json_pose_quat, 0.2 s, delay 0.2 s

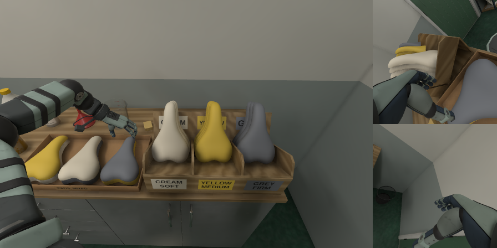R 446 -410 1341, 1 -1 -100, 91 -42 1, 81, tips 13 -10 103, 18 89 104, 3 90 105, -11 90 102. L 484 462 1057, 11 4 -99, -38 93 0, 71, tips 12 3 105, 18 -81 106, 3 -81 105, -11 -82 102. Base. Head 23 41. Camera 131 35 1548, 69 29 -66, 39 -92 0
{"right": {"position": [0.446, -0.410, 1.341], "rotation": [0.006, 0.842, 0.540, -0.001], "gripper": 0.081, "thumb": [0.013, -0.010, 0.103], "index": [0.018, 0.089, 0.104], "middle": [0.003, 0.090, 0.105], "ring": [-0.011, 0.090, 0.102]}, "left": {"position": [0.484, 0.462, 1.057], "rotation": [0.056, -0.193, 0.980, 0.009], "gripper": 0.071, "thumb": [0.012, 0.003, 0.105], "index": [0.018, -0.081, 0.106], "middle": [0.003, -0.081, 0.105], "ring": [-0.011, -0.082, 0.102]}, "base": [0.000, 0.000, 0.000], "head": [0.400, 0.716]}

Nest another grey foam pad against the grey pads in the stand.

{"right": {"position": [0.447, -0.410, 1.341], "rotation": [0.005, 0.842, 0.540, 0.000]}, "left": {"position": [0.507, 0.494, 0.997], "rotation": [0.040, -0.194, 0.980, 0.008], "middle": [0.003, -0.082, 0.105]}}
